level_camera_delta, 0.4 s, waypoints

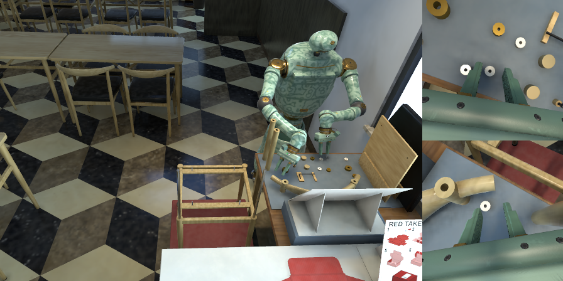R 435 1158 1131, -41 80 -44, -73 0 68, 35. L 726 1152 1293, 9 91 -41, -97 0 -23, 35. Base. Camera 1976, 3 65 76, 100 -5 0

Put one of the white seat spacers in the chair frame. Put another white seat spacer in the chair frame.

R495536470 L500542500 B500500500
